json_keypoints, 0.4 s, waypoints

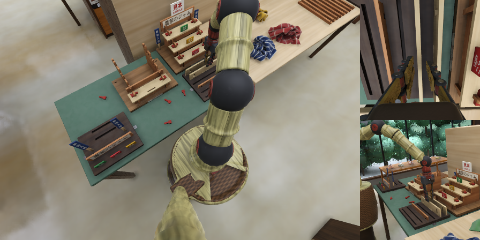R 532 -430 87, 0 1 -100, 100 1 0, 27. Base. Camera 24 154 912, 29 -20 -93, -57 -82 0
{"arm": {"points": [532.0, -430.5, 206.9, 508.8, -430.0, 86.9, 555.7, -429.7, 87.0]}, "base": [0.0, 0.0, 0.000]}

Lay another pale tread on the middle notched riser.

{"arm": {"points": [529.5, -427.2, 169.0, 507.0, -427.0, 48.8, 553.9, -427.1, 49.2]}}
